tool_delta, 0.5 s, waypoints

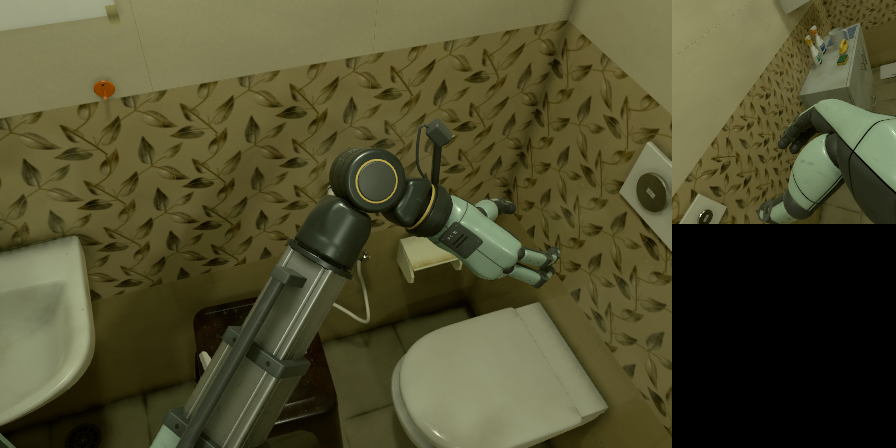R 253 556 465, 73 47 50, 49 16 -86, 65, tips 15 6 124, 23 84 126, 6 88 125, -10 40 67. Camera 1886, 2 76 65, 100 -3 0

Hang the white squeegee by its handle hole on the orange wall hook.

R377442510557490473481t500511500i500494500m500490500r500500500
